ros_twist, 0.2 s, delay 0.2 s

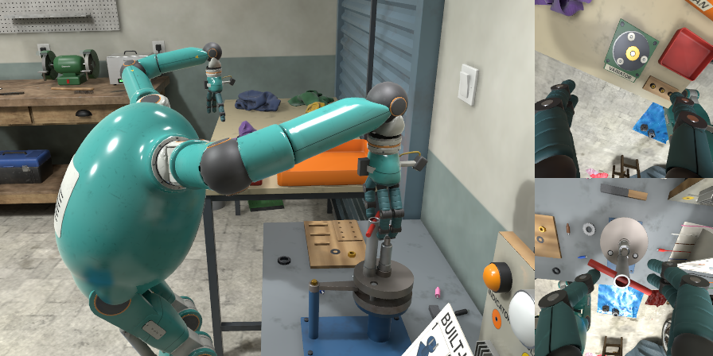R 360 -575 290, 1 0 -100, -23 -97 0, 66, tips 0 -42 145, 12 40 147, -12 41 147. L 362 499 252, 1 0 -100, 0 -100 0, 126, tips 0 75 145, 12 -74 147, -12 -74 147. Base. Camera -145 -1251 726, 35 86 -38, 92 -39 -2

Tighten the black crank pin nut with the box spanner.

right_twist: {linear: {x: -0.006, y: -0.009, z: -0.001}, angular: {x: -0.01, y: 0.00, z: -1.40}}
right_gripper: {position: 0.066}
right_thumb: {thumb_x: 0.000, thumb_y: 0.000, thumb_z: 0.000}
right_index: {index_x: 0.000, index_y: 0.000, index_z: 0.000}
right_middle: {middle_x: 0.000, middle_y: 0.000, middle_z: 0.000}
left_twist: {linear: {x: 0.000, y: 0.000, z: 0.000}, angular: {x: 0.00, y: 0.00, z: 0.00}}
left_gripper: {position: 0.126}
left_thumb: {thumb_x: 0.000, thumb_y: 0.000, thumb_z: 0.000}
left_index: {index_x: 0.000, index_y: 0.000, index_z: 0.000}
left_middle: {middle_x: 0.000, middle_y: 0.000, middle_z: 0.000}
cmd_vel: {linear: {x: 0.000, y: 0.000}, angular: {z: 0.00}}
